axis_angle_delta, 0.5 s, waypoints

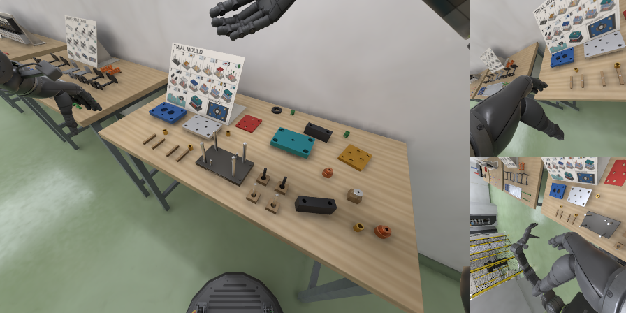R 465 18 510, -44 90 0, 57 28 -77, 96, tips 15 -12 123, 21 106 124, 4 106 125, -13 107 122, -28 104 102. L 518 440 224, 0 0 -100, -100 -1 0, 96, tips 15 12 123, 21 -106 124, 4 -106 125, -13 -107 122, -28 -104 102. Base. Head 0 46. Camera 91 2 527, 67 0 -74, 0 -100 0

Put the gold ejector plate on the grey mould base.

right position: 12.4 -11.0 0.6; rotation: 0.57 0.76 -0.32 69.9; thumb: 0.0 0.0 0.0; index: 0.0 0.0 0.0; ring: 0.0 0.0 0.0; little: 0.0 0.0 0.0
left position: 0.0 0.0 0.0
